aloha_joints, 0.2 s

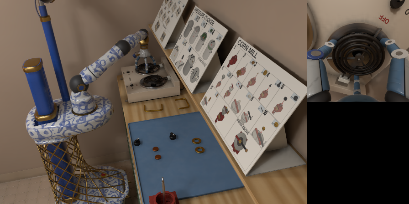R joints -16 62 59 59 -49 83 -26, 505 388 99, -3 -2 -100, 0 100 -2, 128, tips 0 -63 149, 59 33 148, -76 39 143. Torso joints 551. Base. Camera 263 -1654 1034, 12 85 -52, 98 -18 -8
[-0.280, 1.079, 1.027, 1.029, -0.850, 1.451, -0.454, 0.90, 0.000, -0.063, 0.149, 0.059, 0.033, 0.148, -0.076, 0.039, 0.143, 0.551, 0.000, 0.000, 0.000]

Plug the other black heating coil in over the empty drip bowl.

[-0.261, 1.056, 1.035, 1.088, -0.854, 1.410, -0.438, 0.78, 0.000, -0.013, 0.140, -0.011, -0.006, 0.122, 0.009, -0.005, 0.125, 0.551, 0.000, 0.000, 0.000]
